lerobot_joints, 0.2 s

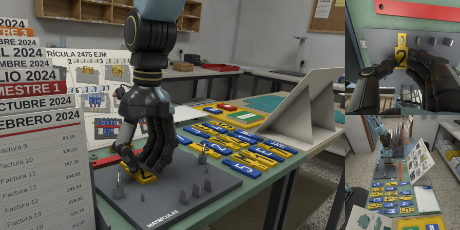R joints -43 46 -20 112 31 28 77, 601 274 54, 0 -1 -100, 24 -97 0, 22, tips 0 -24 176, 30 22 178, 0 22 178, -30 22 178. Torso joints 624. Base. Camera 97 511 335, 82 -49 -29, -49 -87 9
{"j1.pos": -42.7, "j2.pos": 45.9, "j3.pos": -19.8, "j4.pos": 111.6, "j5.pos": 30.8, "j6.pos": 28.1, "j7.pos": 77.0, "grip.pos": 14, "thumb_x.pos": 0.0, "thumb_y.pos": -23.5, "thumb_z.pos": 175.7, "index_x.pos": 30.3, "index_y.pos": 21.5, "index_z.pos": 177.8, "middle_x.pos": 0.0, "middle_y.pos": 21.5, "middle_z.pos": 177.8, "ring_x.pos": -30.3, "ring_y.pos": 21.6, "ring_z.pos": 177.7, "t1.pos": 623.6, "forward.pos": 0.0, "left.pos": 0.0, "turn_left.pos": 0.0}

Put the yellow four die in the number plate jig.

{"j1.pos": -41.5, "j2.pos": 44.3, "j3.pos": -20.8, "j4.pos": 111.7, "j5.pos": 29.8, "j6.pos": 29.8, "j7.pos": 76.0, "grip.pos": 15, "thumb_x.pos": 0.0, "thumb_y.pos": -23.8, "thumb_z.pos": 175.8, "index_x.pos": 30.3, "index_y.pos": 21.8, "index_z.pos": 177.7, "middle_x.pos": 0.0, "middle_y.pos": 21.8, "middle_z.pos": 177.7, "ring_x.pos": -30.3, "ring_y.pos": 21.9, "ring_z.pos": 177.6, "t1.pos": 623.6, "forward.pos": 0.0, "left.pos": 0.0, "turn_left.pos": 0.0}
